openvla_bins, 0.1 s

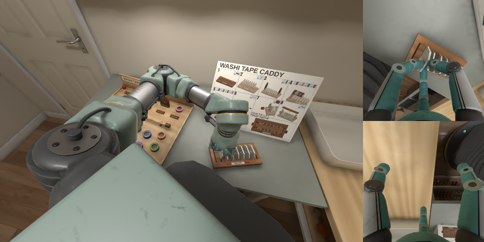R 537 412 235, 0 62 78, -75 -52 41, 142, tips 0 -82 147, 71 41 147, -71 41 147. L 161 110 559, 13 55 83, 42 -78 46, 10, tips 0 15 146, 6 -4 144, -14 -8 147. Base. Head 42 52. Camera 592, 0 -62 -78

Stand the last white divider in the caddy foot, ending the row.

128 128 128 128 128 128 255 128 128 128 128 128 128 128 128 128 128 128 128 128 128 128 0 128 128 128 128 128 128 128 128 128 128 128 128 128 128
